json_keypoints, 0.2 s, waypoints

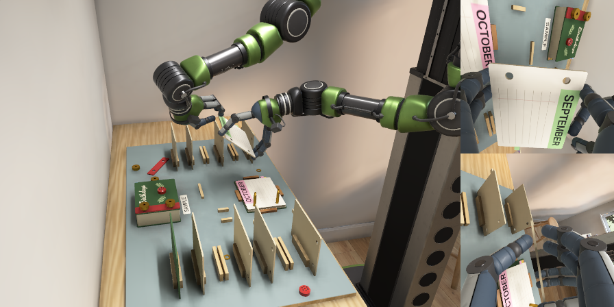R 531 -148 1049, -73 -55 -40, -57 17 80, 12, tips 0 -15 145, 12 14 147, -12 14 147. L 475 -67 994, 64 -10 -76, 77 1 64, 104, tips 0 61 145, 12 -60 147, -12 -60 146. Base. Camera 726 867 1484, -21 -85 -48, -97 23 1
{"right": {"points": [618.3, -81.8, 1097.1, 539.9, -150.8, 1035.9, 521.8, -145.3, 1061.2], "thumb": [0.0, -14.5, 145.1], "index": [11.5, 14.0, 146.6], "middle": [-11.5, 14.2, 146.7]}, "left": {"points": [398.8, -54.8, 1085.5, 522.8, -66.0, 1033.6, 427.9, -67.4, 954.3], "thumb": [0.0, 60.9, 145.3], "index": [11.5, -59.7, 146.9], "middle": [-11.5, -59.9, 146.2]}, "base": [0.0, 0.0, 0.000]}

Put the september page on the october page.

{"right": {"points": [634.1, -93.9, 1097.6, 556.5, -163.1, 1035.3, 536.8, -157.2, 1062.8], "thumb": [0.0, -15.9, 145.1], "index": [11.5, 15.5, 146.6], "middle": [-11.5, 15.7, 146.8]}, "left": {"points": [398.5, -41.7, 1077.0, 508.2, -50.5, 1004.4, 415.3, -51.2, 946.6], "thumb": [0.0, 44.7, 147.3], "index": [11.5, -47.5, 148.3], "middle": [-11.5, -46.3, 147.9]}, "base": [0.4, 0.3, 0.001]}
